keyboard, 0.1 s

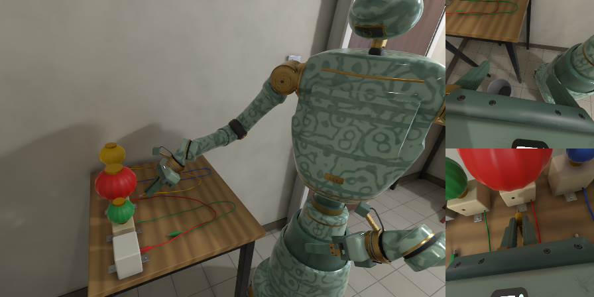R -235 529 679, -66 68 -31, -43 -1 90, 11. L 297 489 442, -51 64 57, 84 25 48, 110. Base. Camera 584, 2 45 89, 100 -6 0

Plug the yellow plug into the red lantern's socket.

R> a2 f2 s4 x11
